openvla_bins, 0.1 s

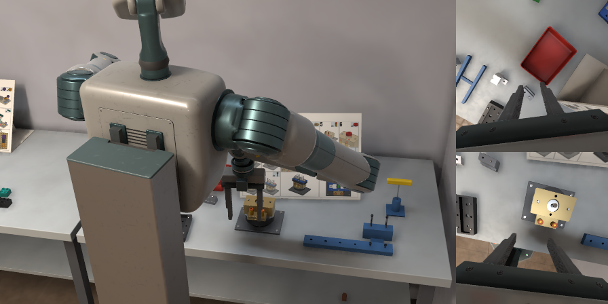R 53 199 1737, 5 86 51, 99 4 -15, 80. L -70 71 1960, 4 86 51, 85 -30 43, 42. Base. Camera 2019, -4 -85 -52

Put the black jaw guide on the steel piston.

111 129 134 128 128 128 159 121 121 145 129 141 136 85 128 128 128
